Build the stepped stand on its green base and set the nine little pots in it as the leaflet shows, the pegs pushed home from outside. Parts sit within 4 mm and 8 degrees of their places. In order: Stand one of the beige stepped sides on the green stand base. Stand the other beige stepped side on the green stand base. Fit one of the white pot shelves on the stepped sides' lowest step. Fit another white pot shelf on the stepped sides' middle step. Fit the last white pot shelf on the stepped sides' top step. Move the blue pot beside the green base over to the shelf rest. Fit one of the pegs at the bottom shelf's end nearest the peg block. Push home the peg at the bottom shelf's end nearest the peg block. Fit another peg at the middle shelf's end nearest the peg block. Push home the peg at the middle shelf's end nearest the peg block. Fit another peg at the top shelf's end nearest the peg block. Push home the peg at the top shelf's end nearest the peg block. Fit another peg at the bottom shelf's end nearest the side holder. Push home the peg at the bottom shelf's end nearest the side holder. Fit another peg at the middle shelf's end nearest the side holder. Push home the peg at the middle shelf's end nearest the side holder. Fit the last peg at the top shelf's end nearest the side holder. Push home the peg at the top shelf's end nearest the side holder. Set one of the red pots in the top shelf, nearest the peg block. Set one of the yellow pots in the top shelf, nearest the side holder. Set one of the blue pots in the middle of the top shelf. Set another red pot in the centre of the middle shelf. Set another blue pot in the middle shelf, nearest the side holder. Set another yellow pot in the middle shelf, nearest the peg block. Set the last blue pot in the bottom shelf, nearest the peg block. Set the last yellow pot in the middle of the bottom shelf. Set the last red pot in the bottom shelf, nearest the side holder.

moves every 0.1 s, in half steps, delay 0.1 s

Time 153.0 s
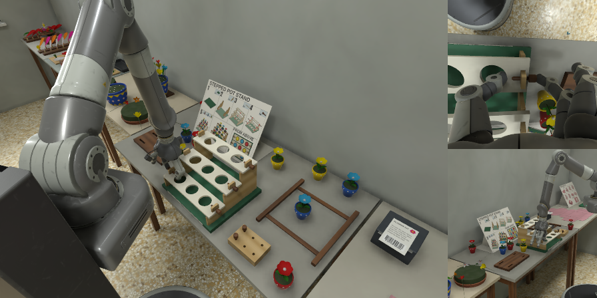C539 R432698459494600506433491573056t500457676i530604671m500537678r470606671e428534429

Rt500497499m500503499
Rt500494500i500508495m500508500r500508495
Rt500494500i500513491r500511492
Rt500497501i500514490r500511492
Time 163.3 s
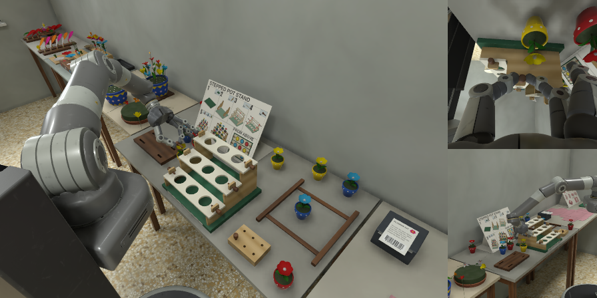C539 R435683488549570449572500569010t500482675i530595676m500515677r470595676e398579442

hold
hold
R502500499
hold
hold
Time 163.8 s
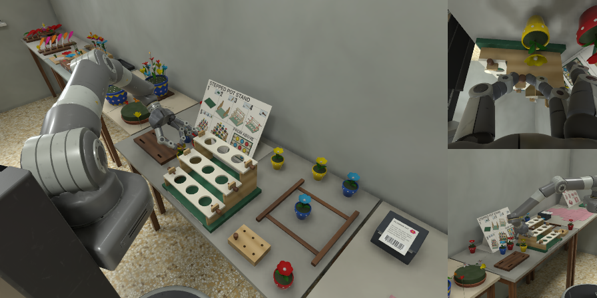C539 R436684487549571449572500569010t500482675i530595676m500515677r470595676e399578442

hold
R502500493500498500500
R507502488
R509502487500498500500
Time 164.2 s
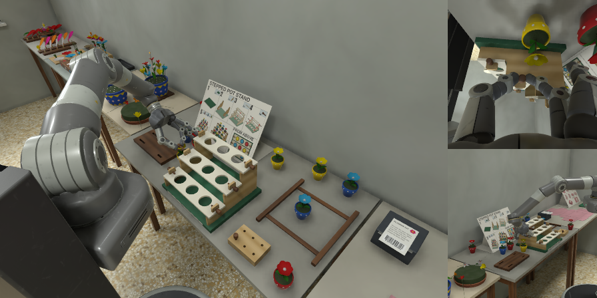C539 R436684487549571450571500570010t500482675i530595676m500515677r470595676e399577442

R509502489
R506504492
R505508496
R505506496
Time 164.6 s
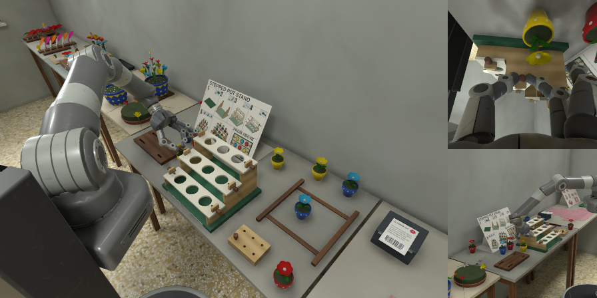C539 R438685485550571450571500570010t500482675i530595676m500515677r470595676e398575441

R505502495
R506498492
R506498492
hold
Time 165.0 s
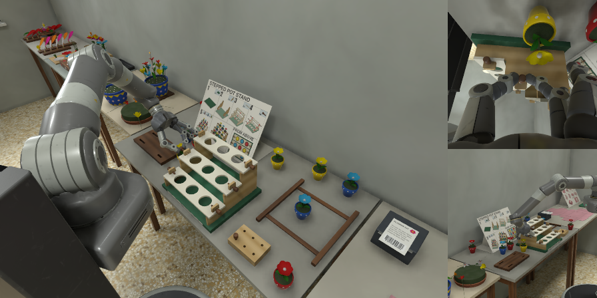C539 R439685483550571450571500570010t500482675i530595676m500515677r470595676e399575441

hold
R502500499
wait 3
Rt500507498m500490497
Rt500499500m500499500
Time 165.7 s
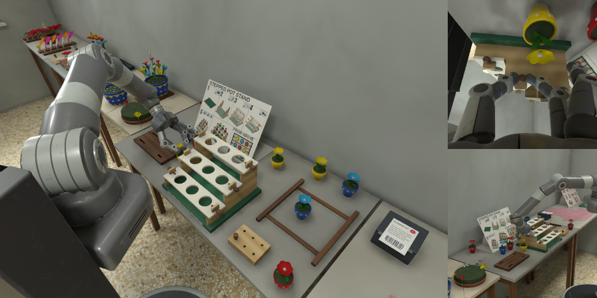C539 R439685483550571450571500570010t500482675i530595676m500515677r470595676e399574441

Rt500498500m500501500
Rt500497500m500502500
Rt500497500m500503499
Rt500492500i500509496m500509500r500508496
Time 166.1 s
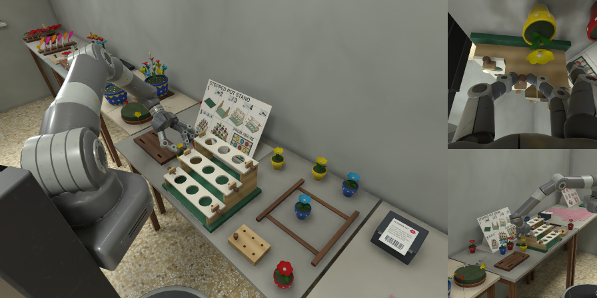C539 R439685483550571450571500570015t500479675i530595676m500518678r470595676e399574441

Rt500483500i500519490m500517500r500517491
Rt500476501i500523486m500524501r500520488
Rt500472500i500519487m500527500r500519487
Rt500472500m500527500r500512490
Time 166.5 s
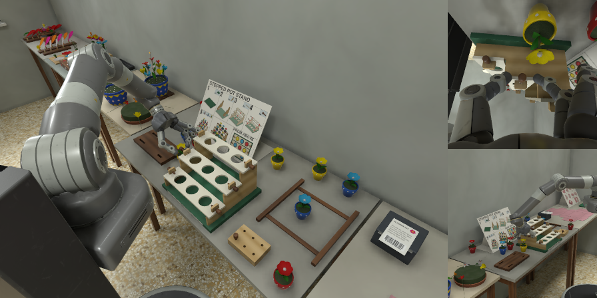C539 R440686483550571450571500570051t500462676i530614666m500537678r470612667e399574441

Ri500507494r500510492
hold
Rt500495500i500503497
Rr500501499
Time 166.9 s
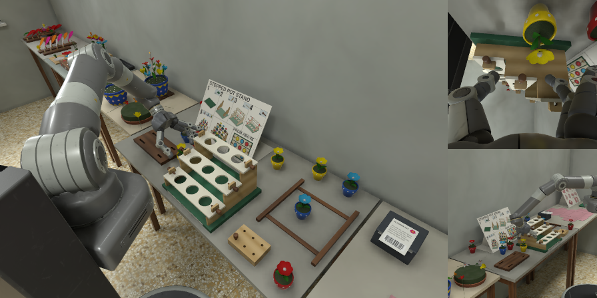C539 R439685483550571450571500570096t500440676i530621660m500559678r470624657e399574441

R493490506i500504496
R482474517
R481470520499498504500i500504496
R489476513499492511500i500503497
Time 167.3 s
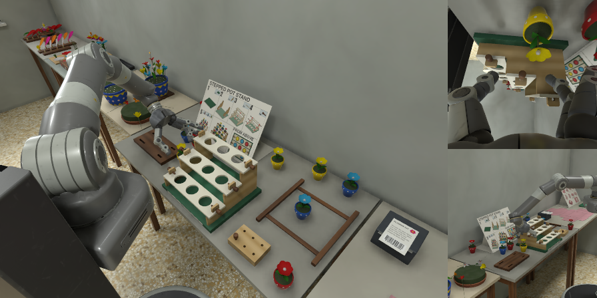C539 R437682485550571450571500571097t500439676i530622660m500559678r470625657e398574441

R499484504498486517500
R503490497500482521500
R506492492499478525500
R507492490498472530500i500503497
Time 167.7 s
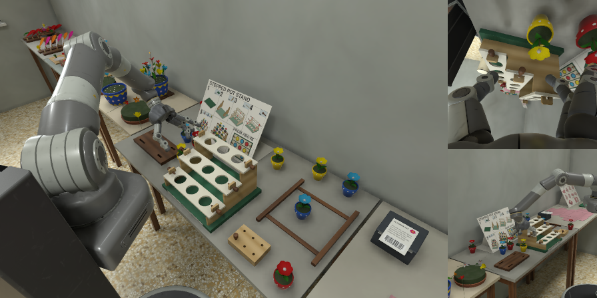C539 R437679486545577455561510579097t500439676i530621661m500559678r470625657e400566440

R511492489501466533500
R513494486501464535500
R513494486501462535500i500503497
R515494486503460534500
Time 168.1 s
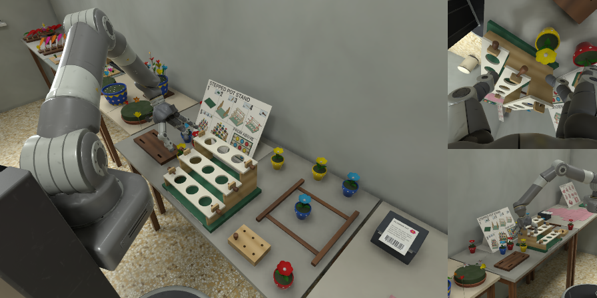C539 R439678484535587466534523591097t500439676i530620662m500559678r470625657e408551437

R513492486507460531500i500503497
R513492486508460529500i500503497
R513494486508460529500i500503497
R515496486507458527500i500503497
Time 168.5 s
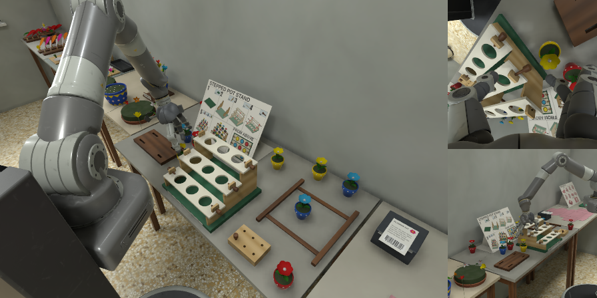C539 R441677481522595479497522598097t500439676i530617663m500559678r470625657e421537432

R515494486511458526500
R513494486513458523500i500505496
R515494486514456521500
R515496486514456521500
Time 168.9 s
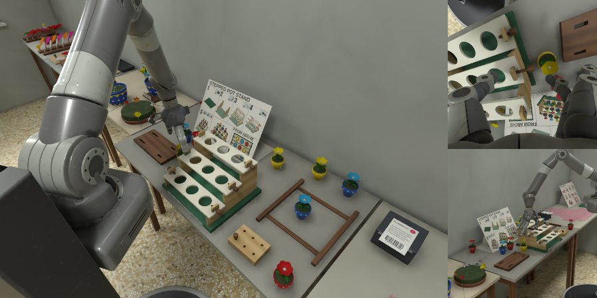C539 R444676478509599493461510592097t500439676i530617664m500559678r470625657e436529425

R513498486516460519500i500505496
R511502489515464517500i500505496
R508516492511474511500
R505538495506488507500
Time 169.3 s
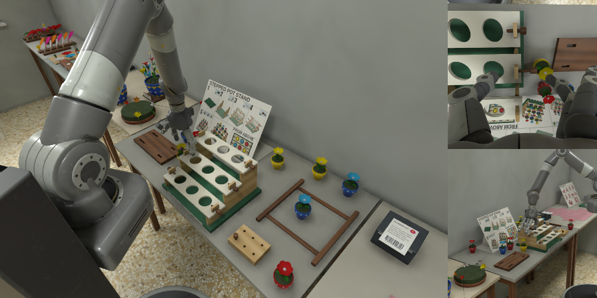C539 R446676476496600505435493576097t500439676i530623659m500559678r470625657e451525417

R501546498
R498540501500500500500
R500526500
hold
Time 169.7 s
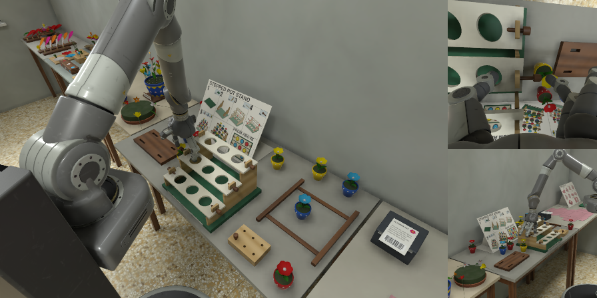C539 R446685475494600506433491573097t500439676i530625657m500559678r470625657e455531419

hold
R500500500
hold
hold
hold
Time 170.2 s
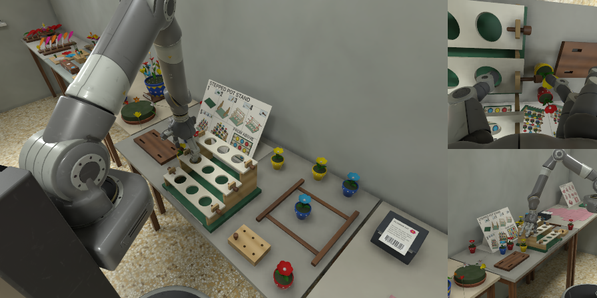C539 R446686475494600507433491574097t500439676i530625657m500559678r470625657e455532420

R501500498t500508500m500491500
R503500497t500512500m500488500
R503498497m500488500
R503498497m500488500
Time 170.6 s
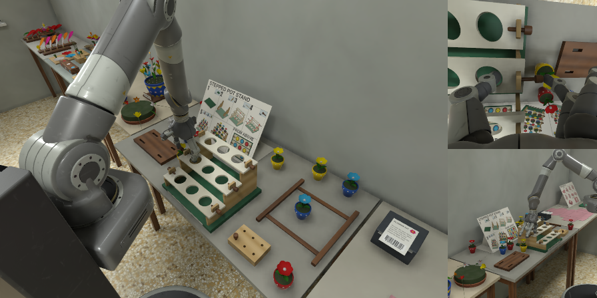C539 R447685475494600507433491574082t500446676i530625657m500551678r470625657e456532420

R503500497t500498500m500495500
R503500495t500505499i500496503m500484498r500496504
Rt500515498i500493506m500473495r500493506
R503500495t500523497i500493506m500463491r500493506
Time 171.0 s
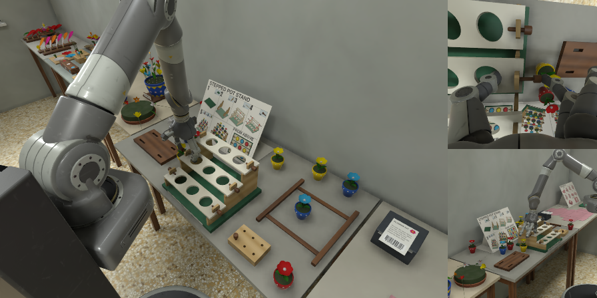C539 R447685474494600507433491573077t500446676i530623659m500547678r470623658e456532419

R503500495t500523497i500492506m500468492r500492506
R503498497t500529494i500492506m500469491r500492506
Rt500528494i500492506m500473493r500492506
R500498500i500492505m500472492r500492505
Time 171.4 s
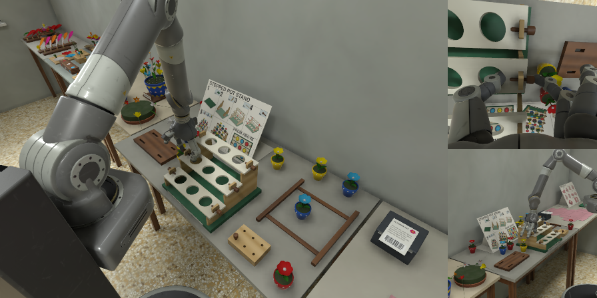C539 R448686474494600506433491574054t500455675i530613666m500532676r470614666e456531419

Ri500492505m500470491r500492505
Rt500524494i500492505m500468490r500492505
Ri500492505r500492505
Rt500522495m500471491r500494503
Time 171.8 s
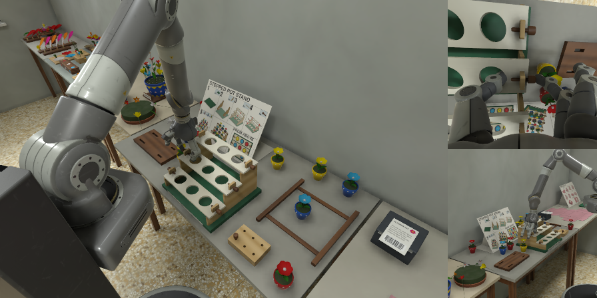C539 R448686474494600507433491573053t500457675i530604672m500534677r470604672e457531419

Rt500510498i500499500m500486497r500500499
Rt500499500i500505497m500500501r500505497
Rt500498500m500502500
Rt500497500m500503500
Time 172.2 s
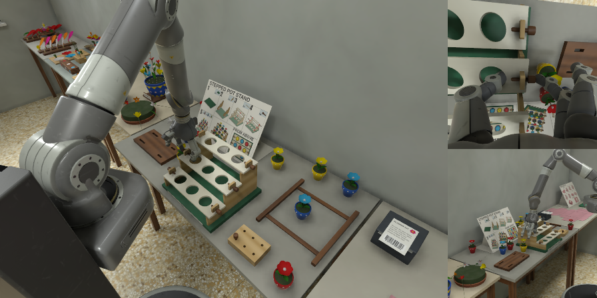C539 R448685474494600507433491573056t500456676i530603673m500535678r470604672e457531419

Rt500497500m500503500
Rt500493500i500508495m500509500r500507495
Rt500495500i500513491r500513491
Rt500499500i500514490r500515489
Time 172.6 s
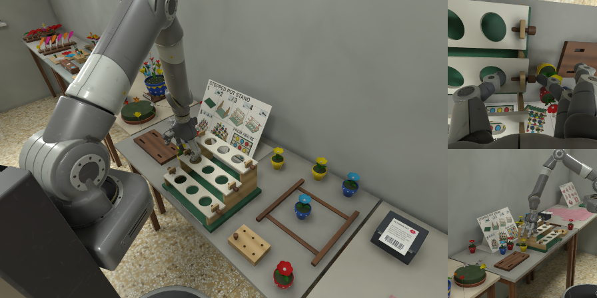C539 R448685474494600507433491574067t500451676i530609669m500541678r470609669e456531419

Rt500501500i500511491r500512491
Ri500508494r500507494
R500486500
R500470500i500503497r500502498
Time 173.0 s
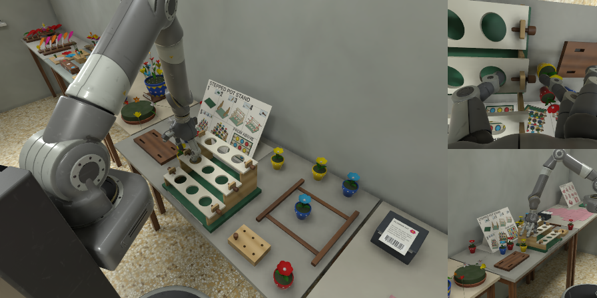C539 R448685474494600506433491574071t500451676i530622659m500545677r470623659e456531419

R500460500
R500462500
R500474500
hold
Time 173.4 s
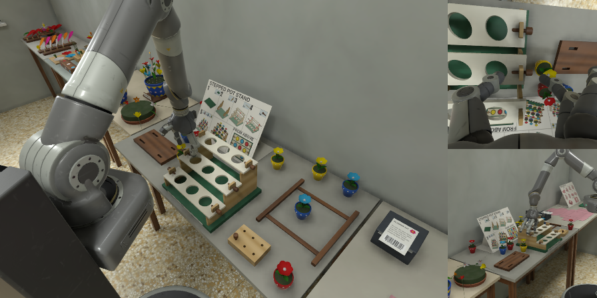C539 R448677474494600507433491573071t500451676i530624657m500545677r470624657e456526415

hold
R509488487499504504500t500502500m500499500
R517474472501508510500t500510500m500490500
R530476450502514516500t500512500m500488500
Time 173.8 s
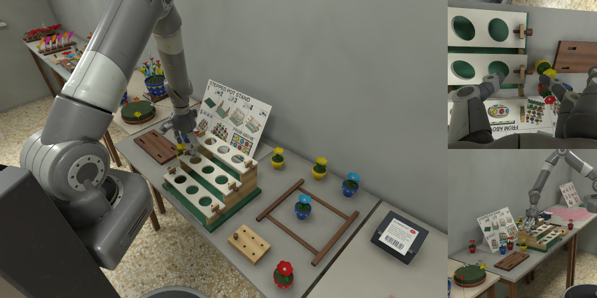C539 R449675472492599507435490575070t500452676i530624657m500545677r470624657e457525413

R540486433501520520500t500512500m500489500e569488435
R544492426501522525500t500512500m500489500e570492431
R545494423499524527500t500512500m500489500e568496429
R545494423499524527500t500503500i500500501m500497500e570504424
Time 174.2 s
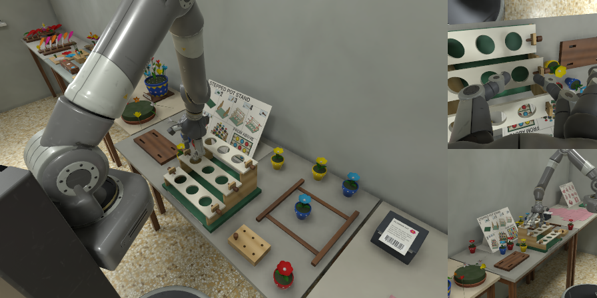C539 R457672457478597510449480584042t500465676i530624657m500531678r470624657e470521399

R546496425499522527500t500501500i500501500m500500501
R545496423495522528500t500502500m500497500
R545496423495522528500t500512497i500496504m500483495r500496504
R545496423495522526500t500505500i500499500m500496500r500501500
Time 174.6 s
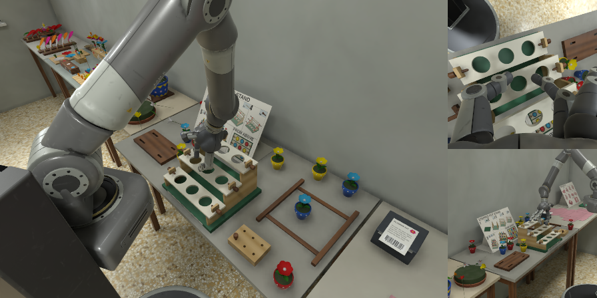C539 R467670440461591514470473591034t500469676i530625657m500527678r470624657e486523381

R545496421493520527500t500508498i500499501m500489497r500498502
R545496423492520529500t500498501i500502498m500506502r500502498
R545496423492520529500m500505502
R545496423489518528500
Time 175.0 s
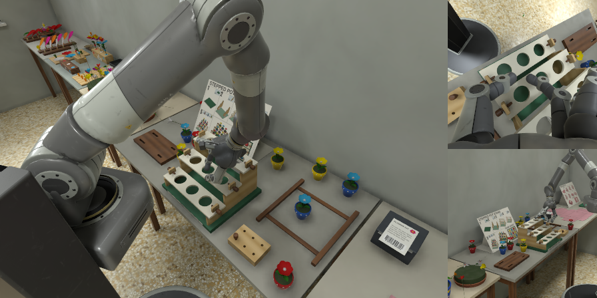C539 R477669421443580518493473596023t500475675i530623659m500521677r470623659e498529359

R545496423489518528500i500503497
R545498423487518528500m500501500r500503497
R545502421487516528500i500504496
R545510423487514528500
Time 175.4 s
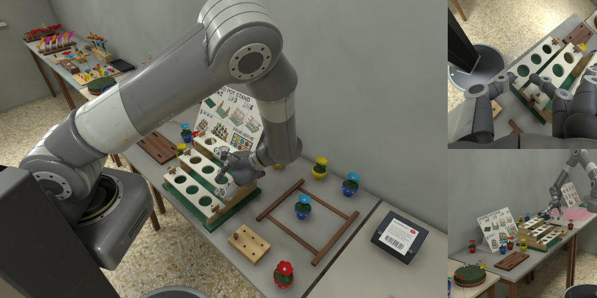C539 R486668405431570521510481598027t500473675i530622659m500524678r470623659e502534351

R543522424487514528500
R538546434487512527500i500503497
R532570443487510522500i500503497
R525586456490508517500
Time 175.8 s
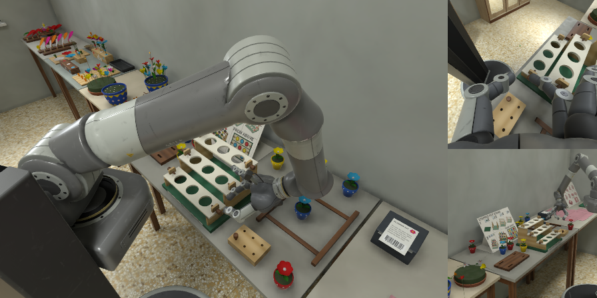C539 R495675389421556523523493597027t500473676i530622660m500524678r470622659e509548344

R519592466493504512500
R511580478496502507500
R504560491497502503500i500503497
R501534496
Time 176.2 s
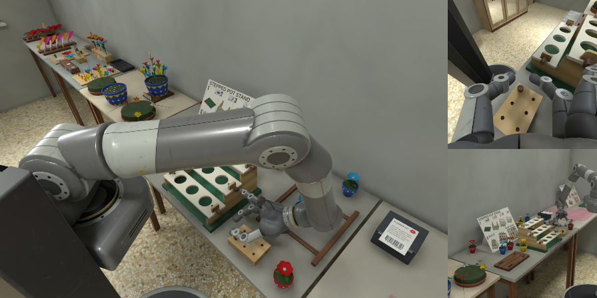C539 R498693383416549523527500596027t500473676i530621660m500524678r470622659e515570343

hold
Ri500503497
R501500502
Ri500503497
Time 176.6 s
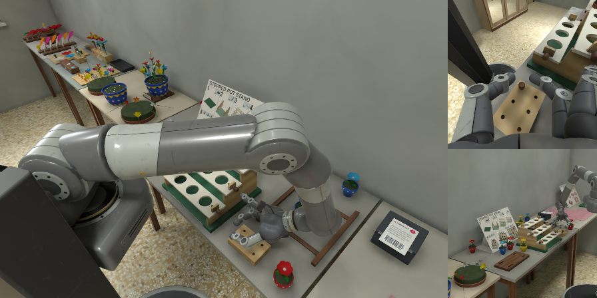C539 R499695382417550523527500596027t500473676i530619662m500524678r470622659e516574343

Ri500503497
Ri500503497
Ri500507494
hold
Ri500507494
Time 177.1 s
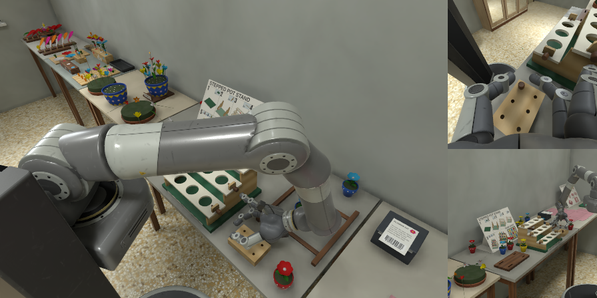C539 R499696382417550523527500596027t500473676i530620661m500524678r470622659e516574343

hold
R500516500
R498536501
R498542501
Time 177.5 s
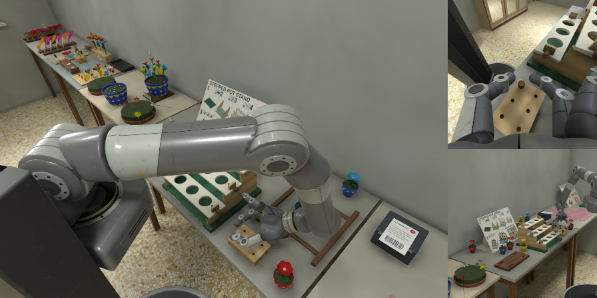C539 R499698382417550523527500596027t500473676i530625657m500524678r470622659e516575343

R500534500
R500520500
hold
hold
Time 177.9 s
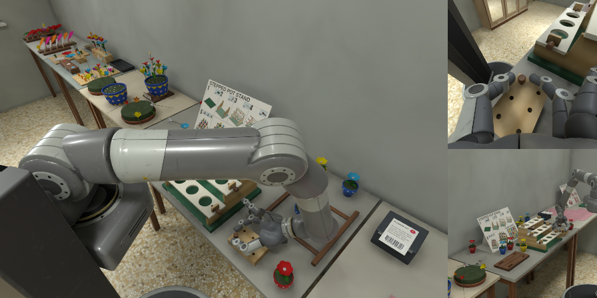C539 R499704383416550523527500596027t500473676i530625657m500524678r470622659e516582344

hold
Rt500504500m500495500r500502498
hold
Rt500504500m500495500
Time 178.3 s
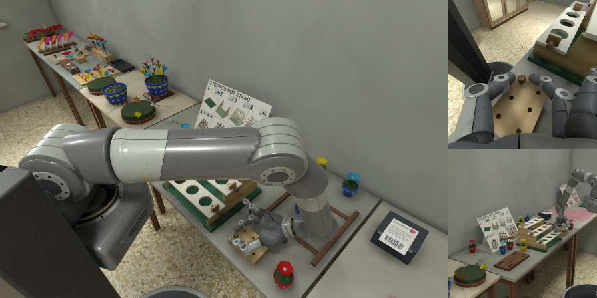C539 R499704383417550523527500596024t500475676i530625657m500522678r470622659e516582344

Rt500504500m500495500
Rt500504500m500495500
Rt500504500m500495500
Rt500504500m500495500
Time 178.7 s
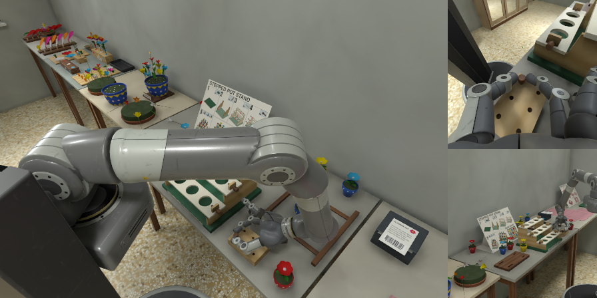C539 R499704383417550523527500596014t500479676i530625657m500517678r470621660e516582344

Rt500503499i500499500m500494498
Rt500507497i500496503m500486494r500499500
Rt500512495i500493506m500479490r500495504
Rt500513495i500492506m500479490r500493506
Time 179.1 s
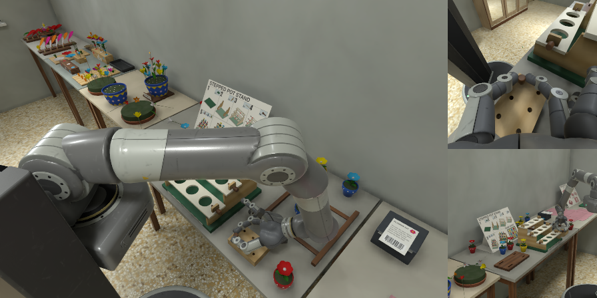C539 R499704383417550523527500596011t500480675i530622659m500515678r470619662e516582344

R500496500t500514495i500492506m500479491r500494504
R500488500i500492506r500495503
R500476500t500513495i500492505r500496503
R500466500i500492505m500478490r500492505
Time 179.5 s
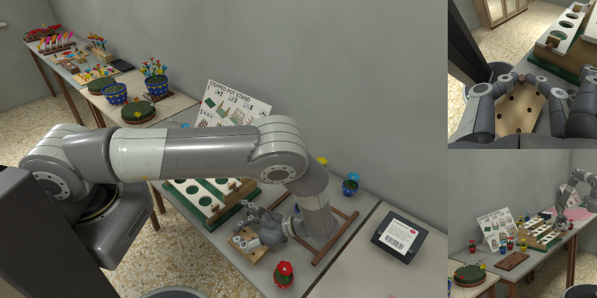C539 R499702383417550523527500596010t500481675i530613666m500515678r470610668e516581344

R498452501i500492505r500493504
R497436505i500492505r500497502
R495418512497500497500i500492505r500497501
R491406521494500493500i500492504r500497501
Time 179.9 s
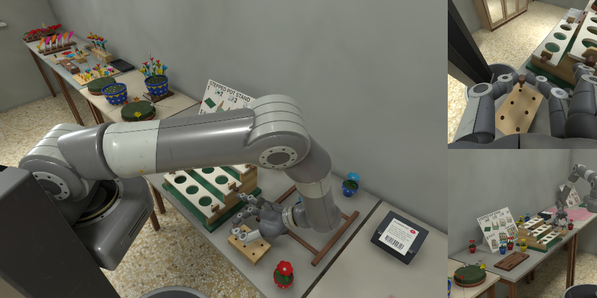C539 R498690383417551523527500596010t500481675i530603672m500515678r470605672e515570343

R486400531492500492500r500498501
R482402540491500490500r500496502
R482406547490502488500i500497501r500495502
R478418554487502485500r500496502
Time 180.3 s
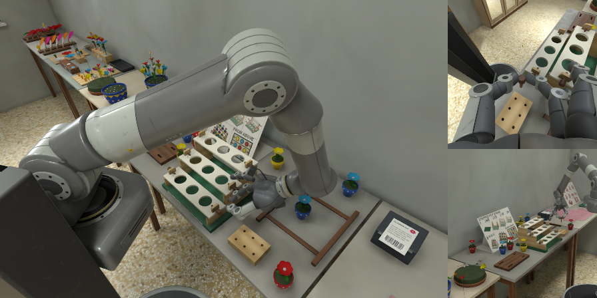C539 R495669391422559520528504596010t500481675i530596676m500515678r470600674e508546347

R470436571482504480500r500497501
R463456585481504476500r500497501
R461474592480504474500
R463486591480506474500
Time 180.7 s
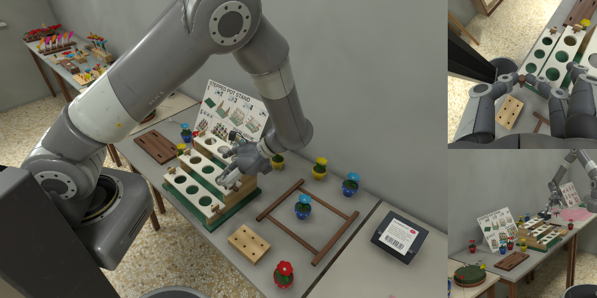C539 R488656407434574513532512594010t500481675i530594676m500515678r470595676e495525358

R463492591480508472500
R461496592479508470500
R460498594481506470500
R461500592483506469500
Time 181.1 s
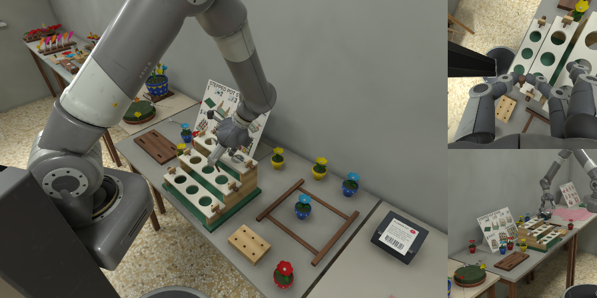C539 R480655428452587503541520589010t500481675i530594676m500515678r470594676e481516376

R463500589484508471500e438490569
R462500587484508471500e440498567
R462502587483508469500e433504573
R463502589485508469500
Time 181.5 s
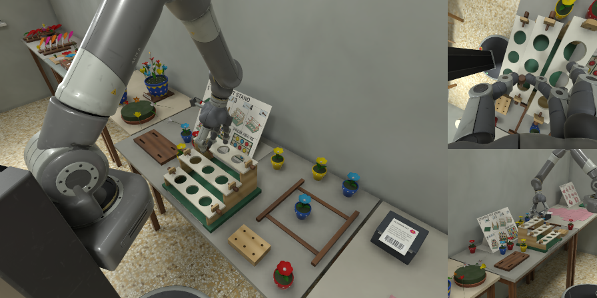C539 R472656447472596493550521584010t500481675i530594676m500515678r470594676e467514393

R461502590486508471500
R462502587486508471500
R463504589487508468500
R461506592487508466500
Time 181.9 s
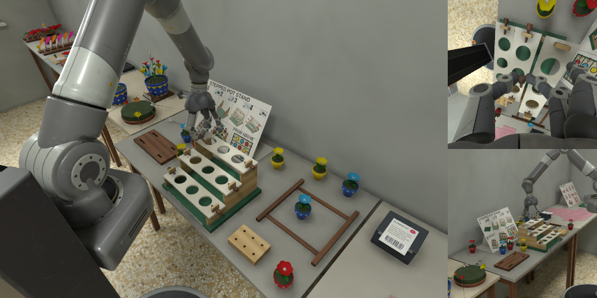C539 R465656467493598482560518578010t500481675i530594676m500515678r470594676e451518410

R459508592487508466500
R461512592487508466500
R464516589487506466500
R466520586489506468500
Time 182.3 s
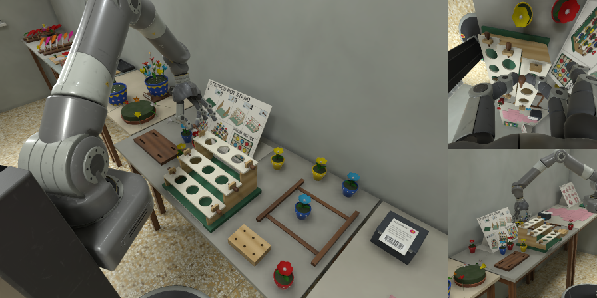C539 R456658488516595471568510572010t500481675i530594676m500515678r470594676e433531427

R469534575492506471500
R475550561494504477500
R494554531496502485500
R511548501498502492500
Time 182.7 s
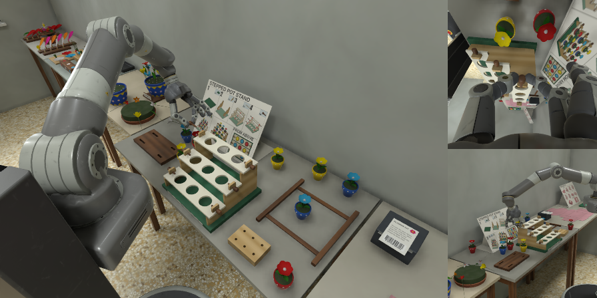C539 R450666503533588464572501569010t500481675i530594676m500515678r470594676e420556440

R514528490
hold
hold
hold
